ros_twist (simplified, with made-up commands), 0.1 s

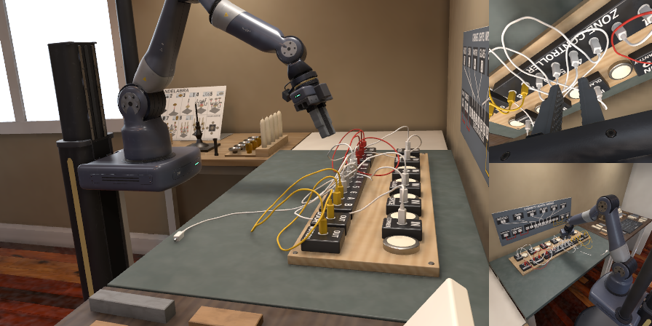R 617 -51 988, 40 -15 -91, 34 94 0, 21. Base. Camera 815 -1194 1187, -34 91 -22, 94 33 -7

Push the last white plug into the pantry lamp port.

twist: {linear: {x: -0.129, y: -0.138, z: -0.018}, angular: {x: 0.08, y: 0.51, z: 0.95}}
gripper: {position: 0.021}
cmd_vel: {linear: {x: 0.000, y: 0.000}, angular: {z: 0.00}}
